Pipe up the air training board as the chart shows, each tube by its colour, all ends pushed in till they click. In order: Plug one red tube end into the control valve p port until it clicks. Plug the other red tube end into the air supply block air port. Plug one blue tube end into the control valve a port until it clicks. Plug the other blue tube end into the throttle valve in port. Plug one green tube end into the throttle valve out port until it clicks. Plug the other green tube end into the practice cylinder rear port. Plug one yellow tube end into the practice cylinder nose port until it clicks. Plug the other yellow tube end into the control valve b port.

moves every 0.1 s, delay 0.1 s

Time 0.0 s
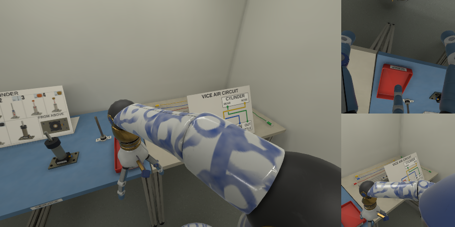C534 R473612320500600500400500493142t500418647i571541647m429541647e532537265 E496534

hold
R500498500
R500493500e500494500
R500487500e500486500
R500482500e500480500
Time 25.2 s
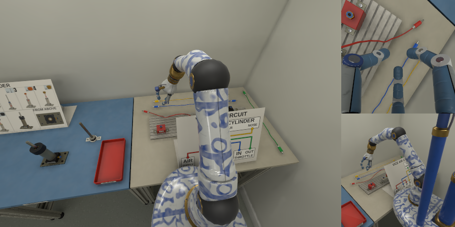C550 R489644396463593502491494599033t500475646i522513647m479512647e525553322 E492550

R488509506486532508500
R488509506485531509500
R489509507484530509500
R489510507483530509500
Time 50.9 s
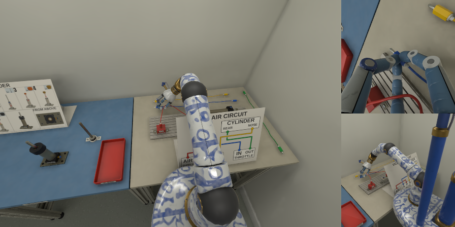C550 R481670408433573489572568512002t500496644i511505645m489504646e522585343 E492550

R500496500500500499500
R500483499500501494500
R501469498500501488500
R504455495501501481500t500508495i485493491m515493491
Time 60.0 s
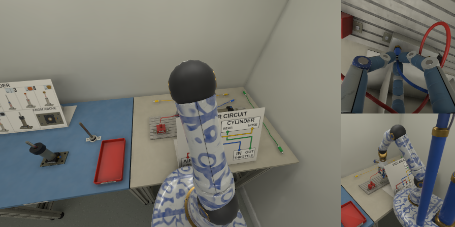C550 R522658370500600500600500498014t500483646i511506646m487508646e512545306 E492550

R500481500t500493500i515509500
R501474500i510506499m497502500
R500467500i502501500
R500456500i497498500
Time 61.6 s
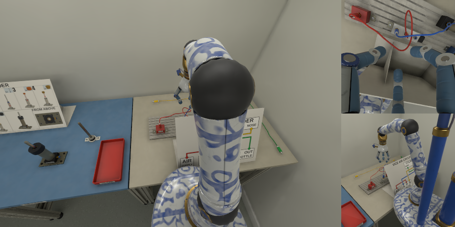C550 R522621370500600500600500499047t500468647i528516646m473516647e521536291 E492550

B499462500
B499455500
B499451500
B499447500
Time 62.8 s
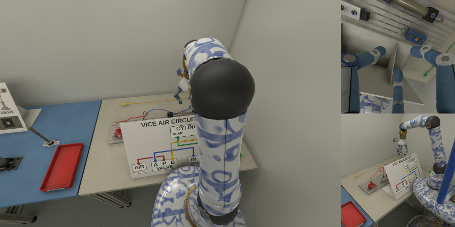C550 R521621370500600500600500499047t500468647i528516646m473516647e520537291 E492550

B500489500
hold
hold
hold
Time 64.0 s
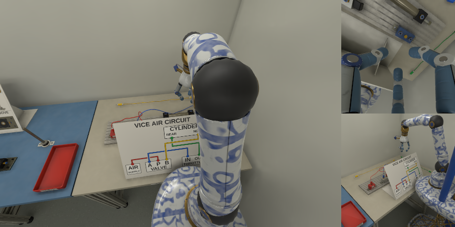C550 R522612374505600503596494527038t500474647i524514646m476513647e521537292 E492550

R505485528500466492500t500503499i497498499m504498499
R506494530499465491500t500507497i492495497m509495496
R505501529499465491500t500499500i499499500m500501500
R505506527499466491500t500498501m498501501
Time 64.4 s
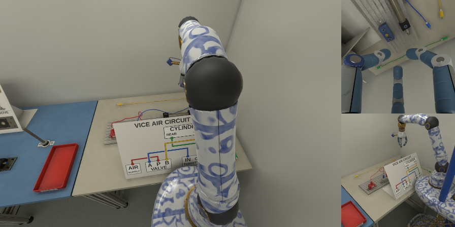C550 R525607386514599508568484572024t500480645i518510645m483510645e518541301 E492550

R505509525498466490500i503502502m496502502
R505512523497466490500
R504515522496466489500
R504516520496466489500
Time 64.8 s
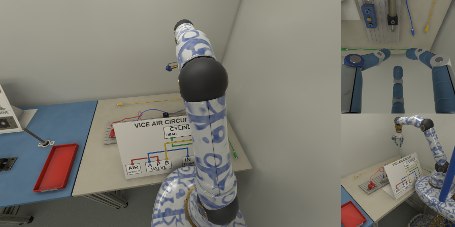C550 R527610396522597513527481594031t500477647i521512646m480512646e517544306 E492550

R504518518495466488500
R504520516494467488500
R503521515493467487500
R503521513493468487500
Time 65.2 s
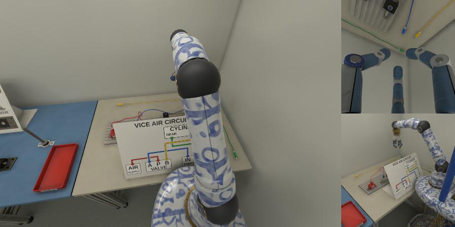C550 R529619405532593519468492595031t500476647i521512647m479512647e515549313 E492550

R503522512492468486500
R503523511491469486500
R503525510490469486500
R503526510490469485500
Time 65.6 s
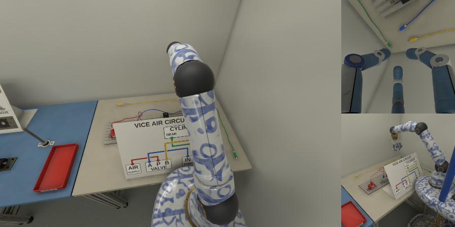C550 R530628410539589523432511573031t500476647i521512647m479512647e514551317 E492550

R502526509489470485500
R502527507488471484500
R502529507488471484500
R502531506487472484500
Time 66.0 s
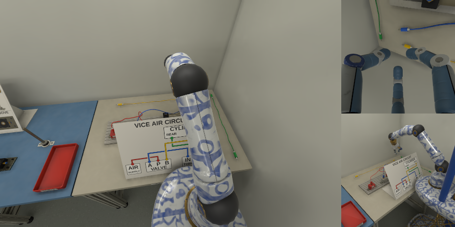C550 R532639414547583528413539532031t500476647i521512647m479512647e512556321 E492550

R503533505486473483500
R502534505486474483500e487518511
R501533504488477485500
R502530502490481488500
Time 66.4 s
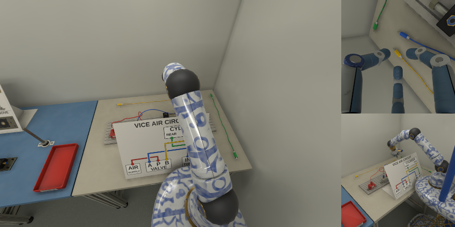C550 R533656417556576533425563481031t500476647i521512647m479512647e507566328 E492550

R502525501492486491500
R501515500495492495500
hold
hold
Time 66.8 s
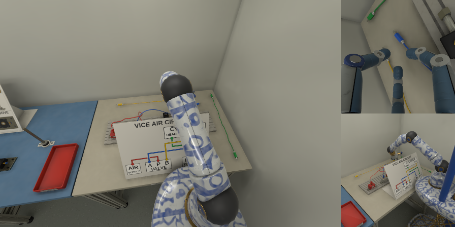C550 R534664417558573535437568462031t500476647i521512647m479512647e505569330 E492550

hold
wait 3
R501499501
hold
hold
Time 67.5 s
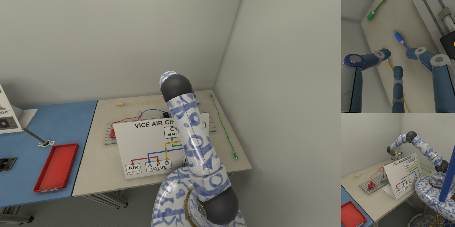C550 R534664417558574535437568462031t500476647i521512647m479512647e506569330 E492550

hold
R509506505500502499500
R519513510500504499500
R524517512500506500500
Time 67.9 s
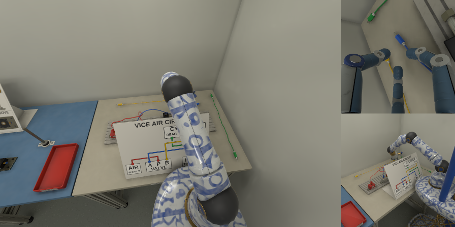C550 R538667420560573533437568464031t500476647i521512647m479512647e507573333 E492550

R524518512500506500500
R521519510501505500500
R516519508501504500500
R510516505500503500500
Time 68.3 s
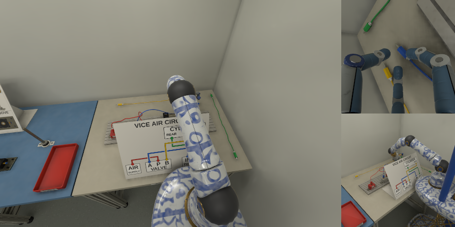C550 R547675424562573528434568469031t500476647i521512647m479512647e511582339 E492550

R505513503
R502507501
hold
hold
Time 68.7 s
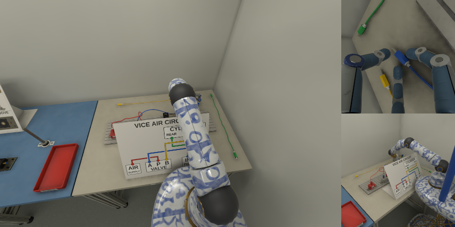C550 R548679425562573527433568470031t500476647i521512647m479512647e511586341 E492550

R500500500
Rt500503500i498499500m502499500
R500501500t500505500i496497500m504498500
R500503500t500505500i496497500m504498500
R500503500t500505500i495497500m504498500
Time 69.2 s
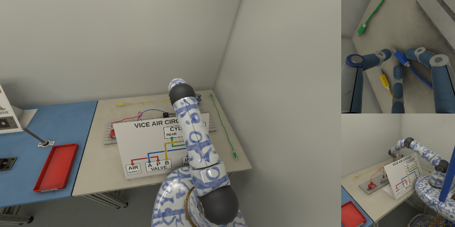C550 R548679425562573528433568470025t500480647i518510647m482510647e511586341 E492550

R500503500t500505500i495498500m504498500
Rt500505500i495498500m504498500
R500501500t500505500i495497500m505497500
R500501500t500505500i497498500m502499500
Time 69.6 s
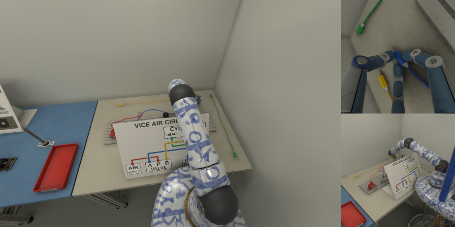C550 R548680425562573528433568470016t500486647i514508647m485508647e511587341 E492550

Rt500505500i500500499m500500499
Rt500505500i500501499m500501499
Rt500505500
Rt500502498i495498498m505498498
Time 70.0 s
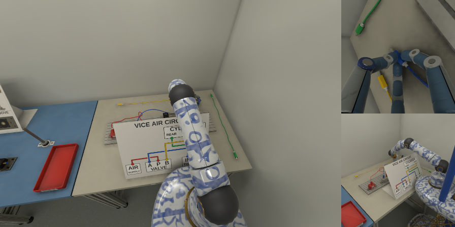C550 R548680425562573528433568470010t500492647i514507647m485508647e511587341 E492550

Rt500504497i491495496m509496496
R500501500t500505497i491495496
Rt500504498i493497497m507497497
Ri494499498
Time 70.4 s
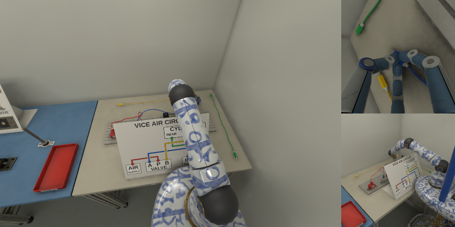C550 R548681425562573528433568470004t500494645i511504645m488505645e511587342 E492550

R500500500
R500496500m505499498
R501491500i493499497
R501486499t500503499i493498497m506498498
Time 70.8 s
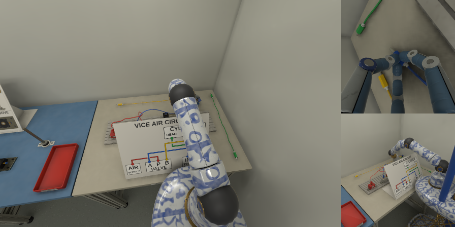C550 R548679425562573528433568470003t500495645i511505646m489505645e511585341 E492550

R500482499t500504498i492497496m507497497
R500479500i491496496m508497496
R500480500t500505497i490496495m509496495
R500488500i489495494m510496495
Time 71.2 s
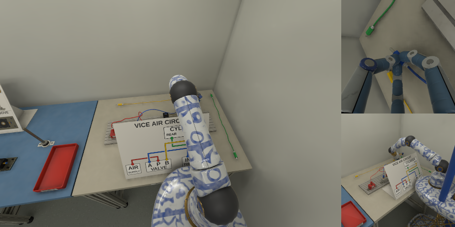C550 R548671425562573528433568470002t500496645i510504646m489505645e512580339 E492550

Rt500506497i488495493m511495494
Rt500507496i487494492m513495493
Ri486494492m514494493
R500496499499500502500t500508495i485493491m515494492
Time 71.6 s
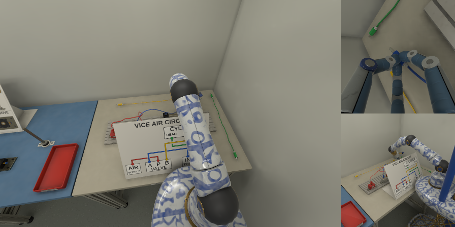C550 R548670425562573528433568470002t500496644i510504646m489505645e512580339 E492550

R499485495496499506500t500509495i484493490m515493491
R497473488491499513500t500509494i483492489m516493490
R494465479485499521500t500510494i482492489m517492489
R491464472481498528500t500511493i481491487m518492488
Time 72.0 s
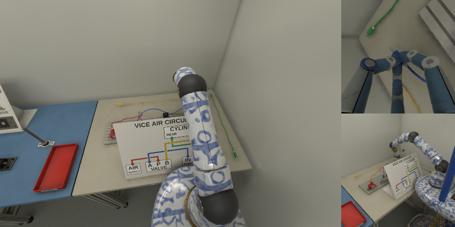C550 R546660419547586518423551461001t500497644i510504646m489504646e523569335 E492550

R490467469479497531500
R489471468479496533500
R488475468479496534500
R489479468479496534500
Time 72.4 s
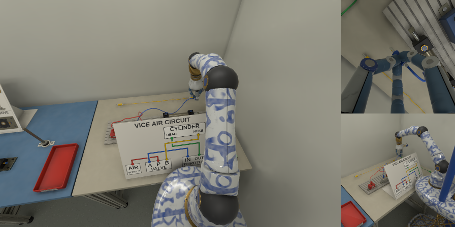C550 R540648405503600491414499449001t500497644i510504646m489504645e541564332 E492550

R488482466480496534500
R487486463481497534500
R486491461483497532500i481491488
R486497463485498528500
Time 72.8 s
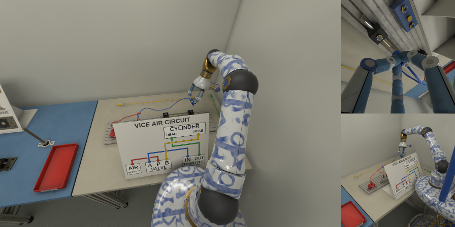C550 R533642388460585465430447452001t500497644i510504646m489504645e556567332 E492550

R490508472488499522500
R493515482491499516500
R497510491
R499504497498500503500
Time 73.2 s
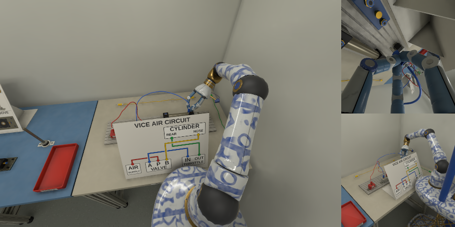C550 R529645379442568455445427460001t500497644i510504646m489504645e563572332 E492550

hold
hold
hold
hold
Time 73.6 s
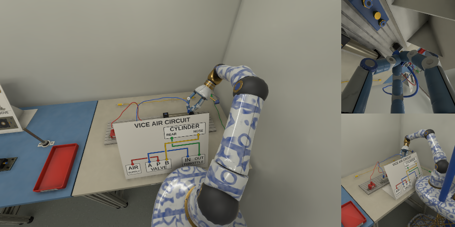C550 R529645379442567454446426460001t500497644i510504646m489504645e563572332 E492550

hold
R500500499
hold
R500500500
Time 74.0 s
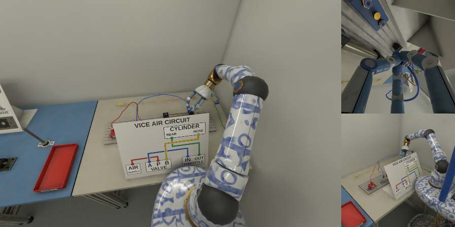C550 R529645379442567454446426460001t500497644i510504646m489504645e563572332 E492550

hold
hold
hold
R501510493501499500500
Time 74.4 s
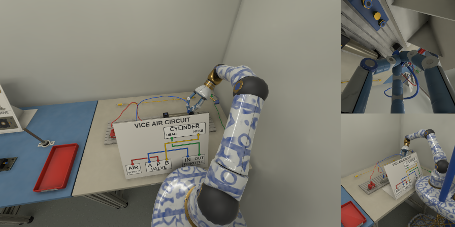C550 R529645379442567454446426460001t500497644i510504646m489504645e563572332 E492550

R501520486
R501521485501498500500
R502518488502498500500
R501514493
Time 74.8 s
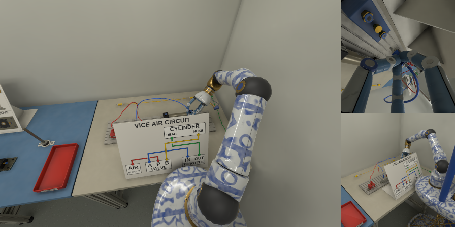C550 R530654374443568454447427458001t500497644i510504646m489504645e565572331 E492550

R501510497502499499500
R500506499
hold
hold
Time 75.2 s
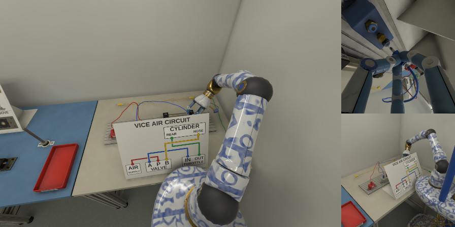C550 R530657373444569455447428456001t500497644i510504646m489504645e565572331 E492550

hold
hold
R501503500
R502505500
R501506500
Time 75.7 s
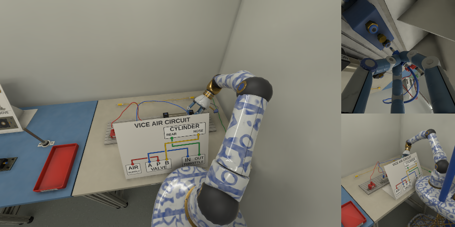C550 R530658373444569455447428456001t500497644i510504646m489504645e565572331 E492550

R499505500
R498504500
R498504500
R499505500
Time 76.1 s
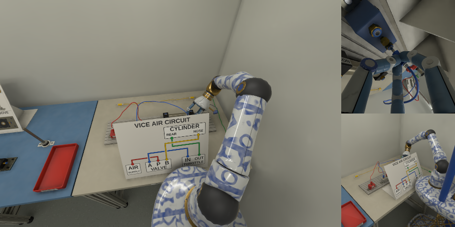C550 R530660373444569455447428456001t500498644i510505646m489504645e565573332 E492550

R500506500
R500506499
R500507499
hold
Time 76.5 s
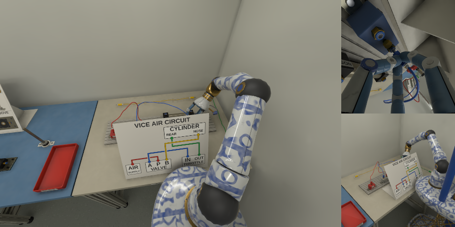C550 R530662373443569455447428456001t500499643i510505646m489505646e566574333 E492550

hold
R499503500500500500500
hold
Rt500508495
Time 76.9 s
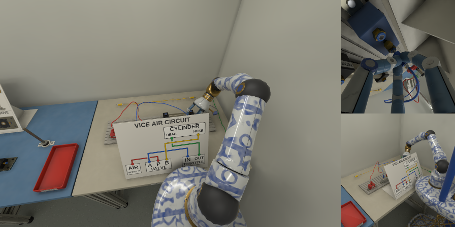C550 R530662373443569455447427456001t500499643i510506646m489505646e566575333 E492550

R499502499t500502498i488493492m512494492
R499501499501500499500t500489502i499500498m501500498
R498499499505500494500t500481504i507505501m494505501
R497497498509500488500t500483503i509506501m492506502e483471487
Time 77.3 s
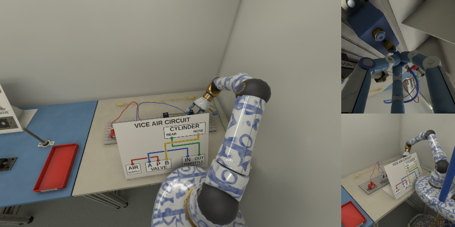C550 R530662373444570456446429455005t500493644i511505645m488505645e566574332 E492550

R495493496515500481500i509506502m492506503
R494490496519500476500m496503501
R494487495521500473500i501501500m499501500
R493487496521500473500
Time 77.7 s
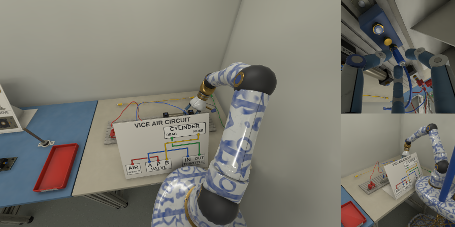C550 R528659372473594479427466440028t500479646i520512647m481511647e551552319 E492550

R494488496518500477500i499499500
R496489497514500482500
R498493499508500490500
hold
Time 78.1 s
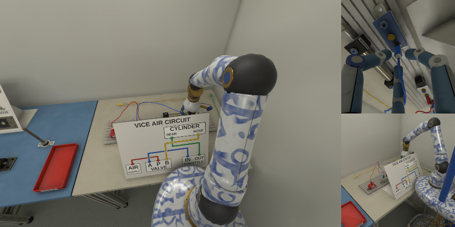C550 R527655371498600499423498436027t500479646i519511647m481511647e541543309 E492550

hold
hold
hold
R500501499i499499500m501499500
R500501498500500499500t500504500i495497500m504497500
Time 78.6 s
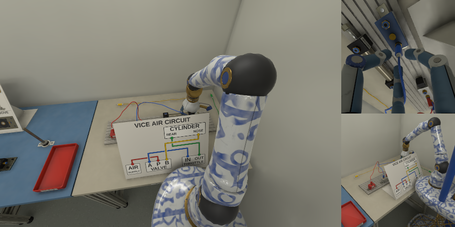C550 R527655371499600500423499437027t500479646i519511647m481511647e539542308 E492550

hold
Rt500504500i495497500m505497500
R500501500t500504501i495497500m505498500
Rt500504501i495497500m505498500
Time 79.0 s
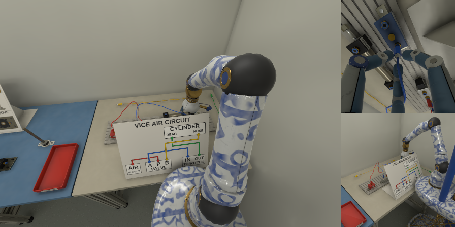C550 R527655371500600500423500436018t500483646i514508647m485508647e539542307 E492550

R500501500t500505500i495497500m505497500
R501502500t500506500i495497500m505497500
R501503500t500506500i495497500m505497500
R500505500t500506500i494497500m505497500
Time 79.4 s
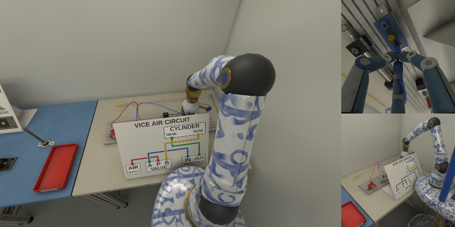C550 R527656371500600500423500436005t500489647i509505647m491505647e539543308 E492550

R500507499t500504498i494497497m505497497
R500510499t500510494i487492492m513493492
R500511500t500509496i489494494m511494494
R500512500
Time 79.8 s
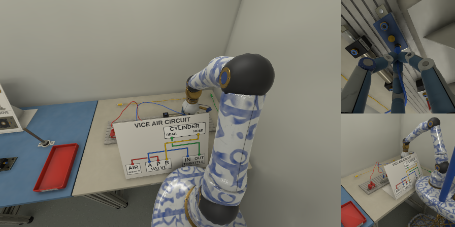C550 R527658371500600500423500437001t500491647i507504647m492504647e539543309 E492550

R500510500
R499510500
R499511500
hold
